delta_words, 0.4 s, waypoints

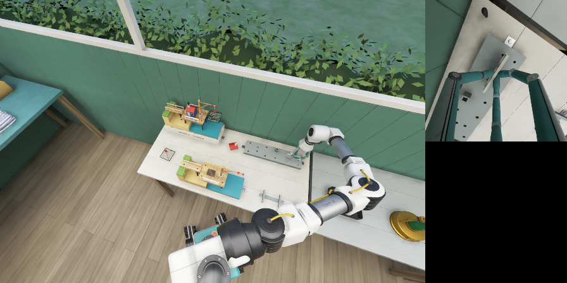R 548 1033 488, 0 100 0, -31 0 -95, 2, tips 0 -10 199, 5 4 198, -5 4 198. Base. Camera 1100, -1 86 51, 100 1 0

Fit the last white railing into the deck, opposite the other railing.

R left 36 up 75 near 6 tipaway 0 close 2t500512496i492491495m505492497 B500500500
